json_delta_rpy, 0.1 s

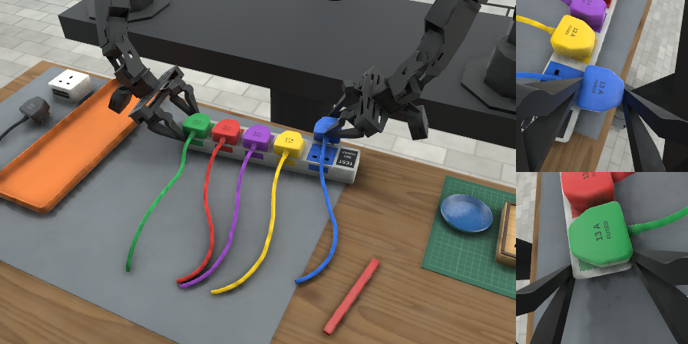R 391 -91 791, -8 60 -79, 99 12 -1, 60. L 313 176 827, 10 -66 -74, -98 -19 3, 46. Camera 997 360 1384, -64 -32 -70, -43 90 -2

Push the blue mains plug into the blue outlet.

{"right": {"grip": 0.75}, "left": {"position": {"x": 8.2, "y": -0.5, "z": 12.0}, "rotation": {"roll": -0.1, "pitch": -1.0, "yaw": -0.9}, "grip": 0.61}}
